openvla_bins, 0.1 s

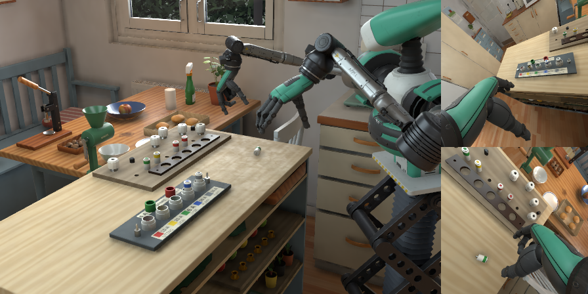R 56 -150 1907, 48 86 14, -78 35 52, 53, tips 15 3 126, 20 93 127, 5 51 105, -10 40 66, -21 39 59. L 159 -54 1315, 2 93 38, 99 -6 10, 96, tips 15 12 123, 21 -106 124, 4 -106 125, -13 -107 122, -28 -104 102. Base. Camera 747, -2 -93 -38

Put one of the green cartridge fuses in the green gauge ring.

128 128 128 128 128 128 190 128 127 128 127 128 128 128 127 124 128 128 128 128 128 128 128 128 128 128 128 128 255 128 128 128 128 128 128 128 128 128 128 128 128 128 128 128 128 128 128
